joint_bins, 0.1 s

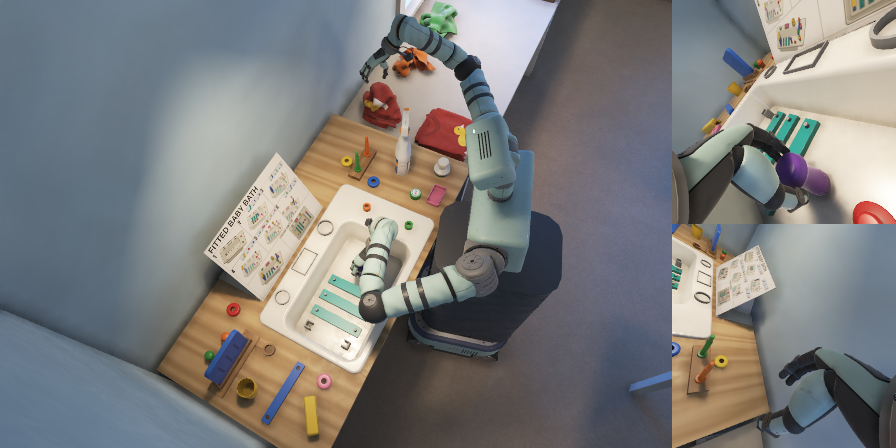R joints 56 86 -7 89 131 -110 30, 497 -424 393, 0 0 -100, 91 42 0, 50, tips 12 8 105, 18 71 106, 3 71 105. L joints 74 45 -80 119 109 -147 -157, 429 159 74, 0 0 -100, -57 -82 0, 45, tips 12 -10 104, 18 -68 106, 3 -68 105. Torso joints 226. Base. Camera 252 766 1597, 18 -44 -88, -97 -24 -8

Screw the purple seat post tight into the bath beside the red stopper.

128 128 128 128 128 128 128 158 128 128 128 128 128 128 128 128 128 143 122 116 114 150 136 155 140 128 128 128 128 128 128 128 128 128 128 128 128 128
